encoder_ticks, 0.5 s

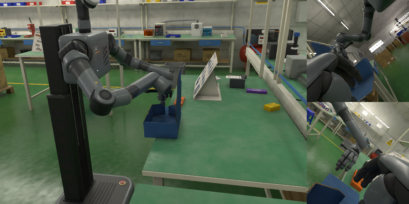R joints 39 42 -54 113 88 -43 -38, 452 82 895, -1 40 -92, -2 92 40, 52, tips 17 13 123, 27 81 125, 6 81 125, -16 81 121. L joints 4 59 -17 78 143 -89 -107, 397 295 810, -1 -70 -71, 1 71 -70, 44, tips 16 -17 124, 26 -77 125, 6 -77 125, -15 -77 121. Torso joints 660. Base. Camera 666 -1320 1413, -18 92 -35, 98 19 -2
2486,2526,1433,3336,3052,1562,1617,52,17,13,123,27,81,125,6,81,125,-16,81,121,2089,2719,1853,2934,3671,1038,825,44,16,-17,124,26,-77,125,6,-77,125,-15,-77,121,660,0,0,2048

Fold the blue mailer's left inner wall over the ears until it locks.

2496,2482,1408,3304,3011,1582,1635,52,17,13,123,27,81,125,6,81,124,-15,81,121,2102,2654,1825,2941,3626,1088,817,44,17,-17,124,27,-76,125,6,-77,124,-15,-77,121,660,0,0,2048
